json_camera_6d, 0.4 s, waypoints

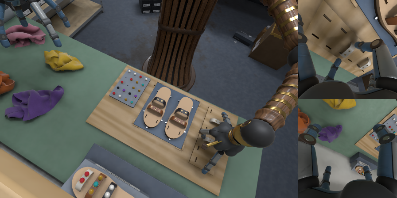R -402 -248 520, -8 65 75, 81 49 -33, 195, tips 0 -110 179, 109 0 179, 0 109 179, -109 0 179. L 309 202 680, -3 36 93, -88 -45 14, 70, tips 0 45 179, 146 0 158, 0 -45 179, -146 0 158. Camera 743, 6 -42 -91
{"right": {"position": [-0.402, -0.248, 0.520], "rotation": [0.580, -0.584, 0.568, 0.810, 0.485, -0.329], "gripper": 0.195, "thumb": [0.000, -0.110, 0.179], "index": [0.109, 0.000, 0.179], "middle": [0.000, 0.109, 0.179], "ring": [-0.109, 0.000, 0.179]}, "left": {"position": [0.309, 0.202, 0.680], "rotation": [-0.468, 0.820, -0.331, -0.883, -0.446, 0.143], "gripper": 0.070, "thumb": [0.000, 0.045, 0.179], "index": [0.146, 0.000, 0.158], "middle": [0.000, -0.045, 0.179], "ring": [-0.146, 0.000, 0.158]}}

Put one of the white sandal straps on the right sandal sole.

{"right": {"position": [-0.402, -0.248, 0.520], "rotation": [0.580, -0.584, 0.568, 0.810, 0.485, -0.329], "gripper": 0.195, "thumb": [0.000, -0.110, 0.179], "index": [0.109, 0.000, 0.179], "middle": [0.000, 0.109, 0.179], "ring": [-0.109, 0.000, 0.179]}, "left": {"position": [0.308, 0.208, 0.692], "rotation": [-0.468, 0.819, -0.332, -0.883, -0.446, 0.144], "gripper": 0.061, "thumb": [0.000, 0.040, 0.179], "index": [0.146, 0.000, 0.157], "middle": [0.000, -0.039, 0.179], "ring": [-0.145, 0.000, 0.158]}}
